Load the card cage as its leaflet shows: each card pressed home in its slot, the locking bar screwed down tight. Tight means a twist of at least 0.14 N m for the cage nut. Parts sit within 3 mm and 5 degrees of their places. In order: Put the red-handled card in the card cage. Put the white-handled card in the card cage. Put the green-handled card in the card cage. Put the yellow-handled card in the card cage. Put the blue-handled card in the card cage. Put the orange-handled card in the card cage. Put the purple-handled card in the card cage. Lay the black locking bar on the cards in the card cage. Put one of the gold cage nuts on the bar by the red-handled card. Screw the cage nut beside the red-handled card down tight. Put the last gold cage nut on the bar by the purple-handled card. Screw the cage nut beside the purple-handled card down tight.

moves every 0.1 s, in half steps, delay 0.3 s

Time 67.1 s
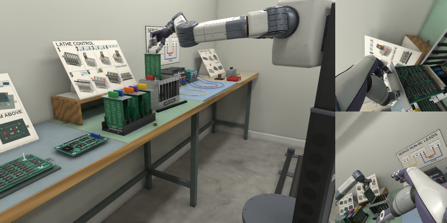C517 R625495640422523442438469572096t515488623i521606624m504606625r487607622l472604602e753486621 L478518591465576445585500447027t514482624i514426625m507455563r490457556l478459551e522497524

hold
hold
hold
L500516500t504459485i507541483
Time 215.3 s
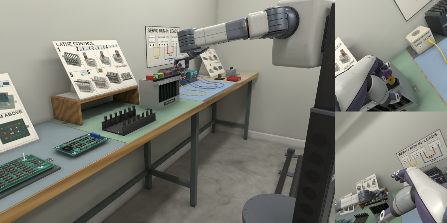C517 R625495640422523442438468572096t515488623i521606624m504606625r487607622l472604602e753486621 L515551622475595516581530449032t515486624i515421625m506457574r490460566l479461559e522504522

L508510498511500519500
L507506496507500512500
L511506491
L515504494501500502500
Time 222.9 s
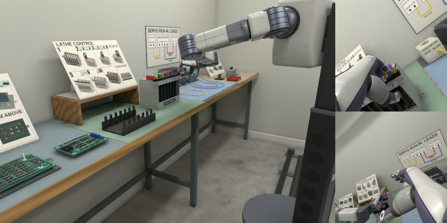C517 R624494639422523442438468572096t515488623i521606624m504606625r487607622l472604602e753486621 L518554617451582530570557457031t515485624i513423625m506457574r490460566l479461559e523510519

L512500512i502503500
L509500507i501505500
Li501506500
Li500507500
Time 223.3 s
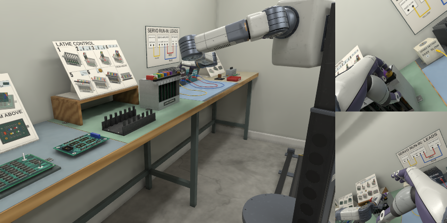C517 R625495640422523442438469572096t515488623i521606624m504606625r487607622l472604602e753486621 L519555621452582530570557456036t515485624i515414625m506457574r490460566l479461559e524511522

Li500508500
Li500508500
Li500508499
L506500499i500509499
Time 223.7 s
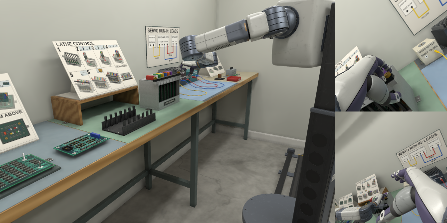C517 R625495640422523442438469572096t515488623i521606624m504606625r487607622l472604602e753486621 L520555621452582530570557456034t515485624i516417626m506457574r490460566l479461559e524511523

L512500497
L517498497i499509500
L516496492i499510500e499496503
L513494487e497494499
L508494481i499507499e496496493
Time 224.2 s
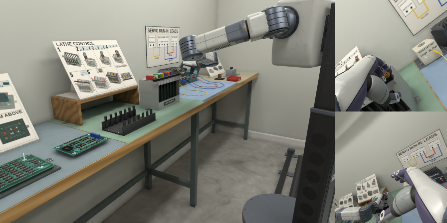C517 R624495640422523442438469572096t515488623i521606624m504606625r487607622l472604602e753486621 L521555622452582531569557456033t515485624i516418625m506457574r490460566l479461559e525511523

L502496480e496498489
L497496476i498503499e493496485
L493498476i498500500
L487496482i500496501
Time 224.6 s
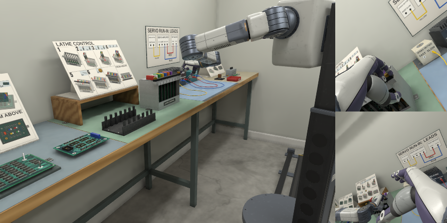C517 R625495640422523442438469572096t515488623i521606624m504606625r487607622l472604602e753486621 L524554620452582531569557456029t515485624i516427625m506457574r490460566l479461559e524510522

L483498491i500494501
L481502500i500494501
L480504505i500492500
L478508511i500489500
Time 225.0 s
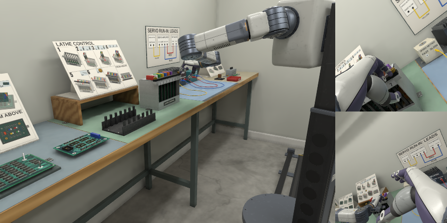C517 R625495639422523442438468572096t515488623i521606624m504606625r487607622l472604602e753486621 L522554616452582531569557456028t515485624i515428625m506457574r490460566l479461559e523510519

L481510518i500487501
L488510523i500486501
L496508528i501488501
L505504525i502494500
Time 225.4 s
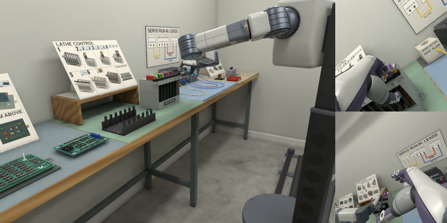C517 R625494639422523442438468572096t515488623i521606624m504606625r487607622l472604602e753486621 L519554615451582530569558457028t515485624i515428624m506457574r490460566l479461559e522510518

L509502515i502500500
L510500508i501502500
L510500505i500504500
L514500503i500505500
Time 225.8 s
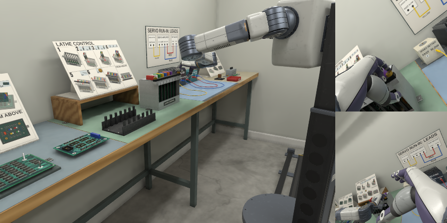C517 R625495640422523442438469572096t515488623i521606624m504606625r487607622l472604602e753486621 L519555620452582530570557456036t515485624i515413625m506457574r490460566l479461559e523510521

L516498500i500507500
L516496495i500508500
L514494489i500509500e498492501
L511494484i499510500
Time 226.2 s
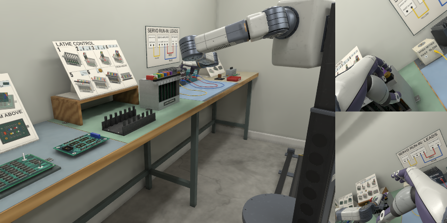C517 R624495640422523442438469572096t515488623i521606624m504606625r487607622l472604602e753486621 L521555621452582530570557456036t515485624i516414625m506457574r490460566l479461559e524511523

L507494480i498509499
L498496478i498507499
L490496476
L484496473
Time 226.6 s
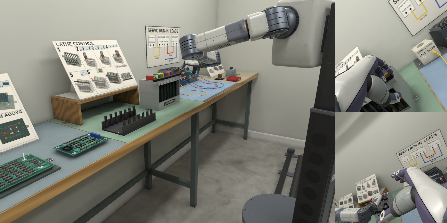C517 R625495640422523442438469572096t515488623i521606624m504606625r487607622l472604602e753486621 L524554620452582531569557455032t515485624i517420626m506457574r490460566l479461559e524510523

L484496473
Li495506499
Li495503499
Li496499500
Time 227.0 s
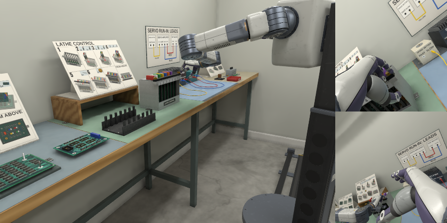C517 R625495641422522442438469572096t515488623i521606624m504606625r487607622l472604602e753486621 L524554619453582532568557454032t515485624i520421626m506457574r490460566l479461559e523510521

Li500496501
Li501495501
hold
L502498503i502496500
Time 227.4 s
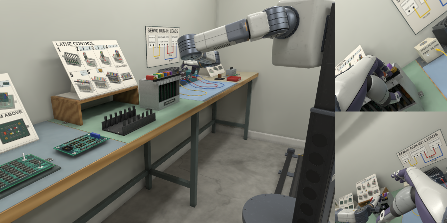C517 R624495639422523442438469572096t515488623i521606624m504606625r487607622l472604602e753486621 L522554615452582531569557456030t515485624i514425625m506457574r490460566l479461559e523510519

L501498506i501495500
Li501495500
Li501494500
hold
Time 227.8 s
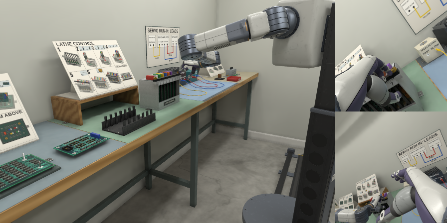C517 R624494639422523442438468572096t515488623i521606624m504606625r487607622l472604602e753486621 L522554615452582530570557457030t515485624i515424625m506457574r490460566l479461559e523510519

Li502493501
L503496505t500491500i501502501
L505494501t500489500i501504501
L506490499500500500500t500495500i501505500
L500490500497496495500t500496500i500506500
L493486504496490489500t500499499i500503499
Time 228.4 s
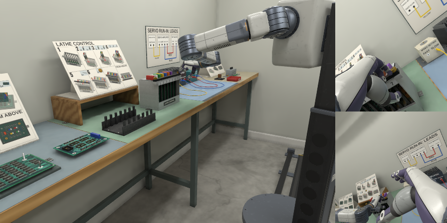C517 R624495639422523442438468572096t515488623i521606624m504606625r487607622l472604602e753486621 L522554615452582530570557457026t515481625i515424626m506457574r490460566l479461559e523510519

L489480509494484483500t501486497i501513497m500500498r500499499l500500499
L487476513493480476500t500499500i500503500m500499500r500499500l500499500
L487476517492478472500t500488497i501513497m500500499r500500499l500500499
L484482516491478473500t499505501i499496501m500500501r500500501l500500501
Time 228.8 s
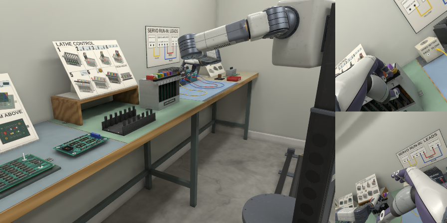C517 R625495640422523442438469572096t515488623i521606624m504606625r487607622l472604602e753486621 L522552615454584528573554458018t515476624i515430625m506457574r490460566l479461559e523509520

L484488516491478473500i499496501e510482536
L483492515492476475500m500500501
L484494516494476474500t500503501
L484496516491476473500
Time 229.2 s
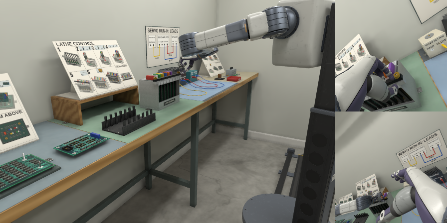C517 R625495640422523442438469572096t515488623i521606624m504606625r487607622l472604602e753486621 L520548618466593517587538467004t515467622i516440623m506456573r490460565l479461559e524507525

L481496516491478473500
L483496515492478475500
L487498513493480476500
L490504511495484480500
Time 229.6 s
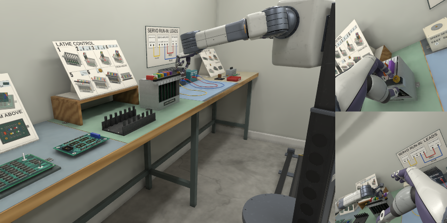C517 R625495640422523442438469572096t515488623i521606624m504606625r487607622l472604602e753486621 L517547621482598507596519481015t515474624i515433625m506456574r490460566l479461560e527505532

L494514506496490489500
L497520502
hold
L499506498
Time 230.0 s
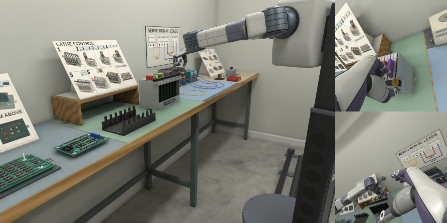C517 R625495640422523442438469572096t515488623i521606624m504606625r487607622l472604602e753486621 L515547623499600501600501494015t515474624i515433625m506456574r490460566l479461560e530504538

hold
hold
hold
hold
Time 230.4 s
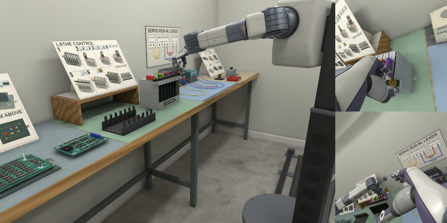C517 R625495640422523442438469572096t515488623i521606624m504606625r487607622l472604602e753486621 L515549623500600499600500496015t515474624i515433625m506456574r490460566l479461560e531505539

L498500501
L496500498
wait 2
L500502500
hold
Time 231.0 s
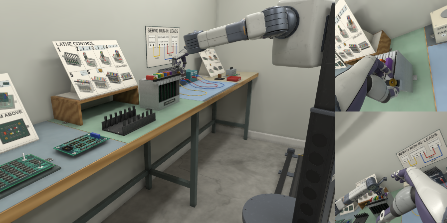C517 R625495640422523442438469572096t515488623i521606624m504606625r487607622l472604602e753486621 L515549623500600499600500496015t515474624i515433625m506456574r490460566l479461560e531505539

hold
L500500500502500499500t500494500i500505500
L499500498
Lt500494500i500505500
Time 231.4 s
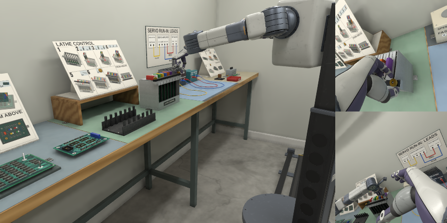C517 R625495640422523442438469572096t515488623i521606624m504606625r487607622l472604602e753486621 L514550623500600499600500496015t515474624i515433625m506456574r490460566l479461560e531505539

Lt500500499i500505500
Lt500499500i500502500
Lt500492498i501507498m500500499r500500499l500500499
Lt501484496i502513495m500500497r500500497l501500497
